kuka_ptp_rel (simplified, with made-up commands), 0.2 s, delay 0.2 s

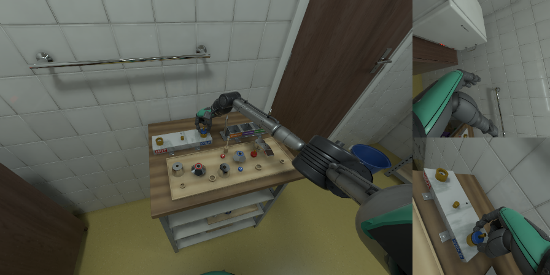R joints 60 29 -50 61 62 -55 -15, 662 -178 67, 1 0 -100, 84 55 1, 5, tips 5 32 124, 28 60 125, 7 45 70, -10 42 62, -22 41 56. L joints -15 16 95 141 97 -79 94, 246 471 440, 85 -50 17, -53 -75 41, 96, tips 15 12 123, 21 -106 124, 4 -106 125, -13 -107 122, -28 -104 102. Torso joints 271. Base. Head -16 38. Camera 125 -24 549, 69 -22 -69, -27 -96 3

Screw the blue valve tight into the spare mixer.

R: PTP_REL {A1 -0.01, A2 0.03, A3 0.00, A4 0.07, A5 -0.02, A6 -0.01, A7 0.05}
R: GRIP(0.0)
R: SET_thumb({thumb_x 2.1, thumb_y 1.0, thumb_z -0.3})
R: SET_index({index_x -3.2, index_y 0.8, index_z 0.9})
